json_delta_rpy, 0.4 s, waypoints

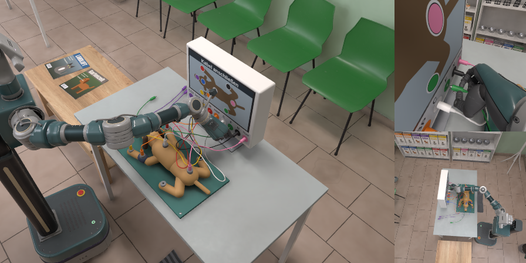R 768 -411 111, 50 15 -85, 19 -98 -6, 2, tips 17 34 106, 19 57 108, 7 45 62, -10 43 56, -22 42 50. Base. Camera 146 -1198 1209, 35 58 -74, 86 -51 0

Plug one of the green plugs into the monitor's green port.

{"arm": {"position": {"x": 6.9, "y": 0.4, "z": -0.7}, "rotation": {"roll": 0.0, "pitch": 0.1, "yaw": 0.0}, "grip": 0.00, "thumb": {"thumb_x": 1.1, "thumb_y": 9.1, "thumb_z": -4.1}, "index": {"index_x": 1.7, "index_y": -8.3, "index_z": -4.8}, "middle": {"middle_x": -0.8, "middle_y": -0.8, "middle_z": 0.8}, "ring": {"ring_x": 0.4, "ring_y": 0.8, "ring_z": -0.7}, "little": {"little_x": -0.2, "little_y": -0.1, "little_z": 0.0}}}
